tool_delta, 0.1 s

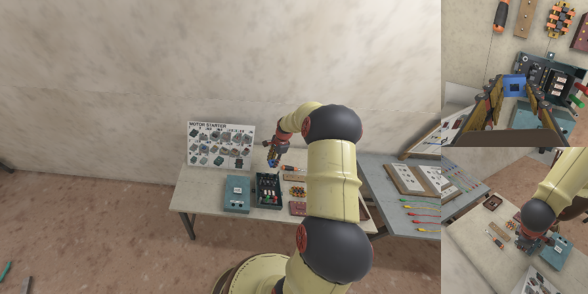R 301 801 602, 0 100 1, 19 1 -98, 41. Base. Camera 972, 0 75 67, 100 0 0

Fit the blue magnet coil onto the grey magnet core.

R478545527499500527489 B500500500
